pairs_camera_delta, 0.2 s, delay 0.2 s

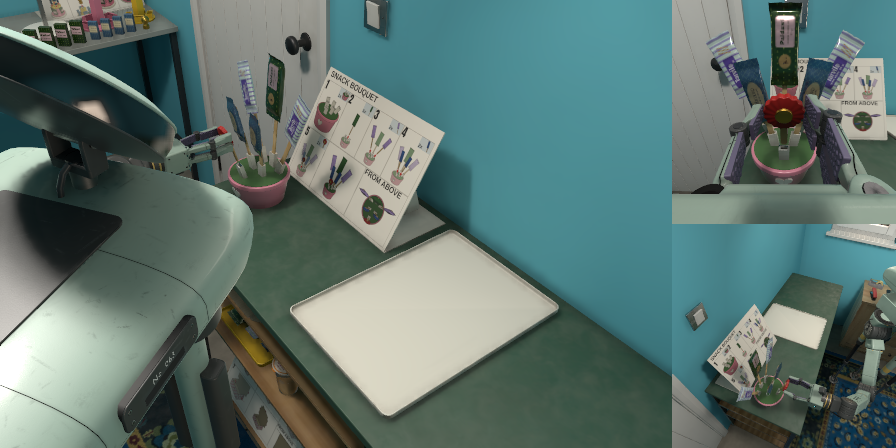R -271 -197 1435, 80 -38 47, 60 49 -63, 51. Base. Camera 923, 0 -79 -61

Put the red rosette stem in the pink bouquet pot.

position x=+1 y=+2 z=+2 rotation rx=+0.2 ry=-0.2 rz=+0.2 grip=-9 | base forward=+0 left=+0 turn_left=+0.0
